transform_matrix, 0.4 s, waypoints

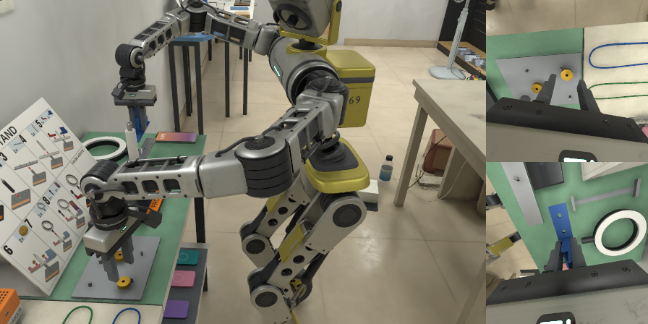R 499 -103 939, 0 0 -100, 99 -15 0, 16. L 495 392 863, 0 0 -100, 45 89 0, 42. Base. Camera 324 1006 1472, -11 -85 -52, -99 12 1
right matrix: 0.153 0.988 -0.002 0.499 0.988 -0.153 0.004 -0.103 0.003 -0.003 -1.000 0.939; gripper: 0.016
left matrix: -0.893 0.450 -0.005 0.495 0.450 0.893 0.000 0.392 0.004 -0.002 -1.000 0.863; gripper: 0.042
base: 0.000 0.000 0.000

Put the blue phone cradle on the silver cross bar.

right matrix: 0.187 0.982 -0.001 0.503 0.982 -0.187 0.012 -0.017 0.012 -0.003 -1.000 0.988; gripper: 0.000
